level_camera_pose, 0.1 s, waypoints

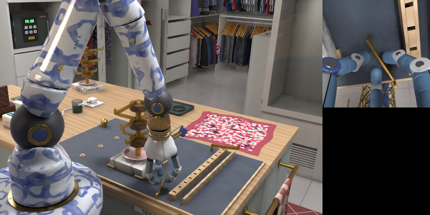R 17 523 868, 6 98 19, 23 17 -96, 22, tips 0 -19 147, 16 10 147, -16 9 146. Base. Camera 572, 1 34 94, 100 -3 0
R504631467506598519523517404022t500500500i500500500m500500500 B500500500

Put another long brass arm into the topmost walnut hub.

R504633467506598519524517404022
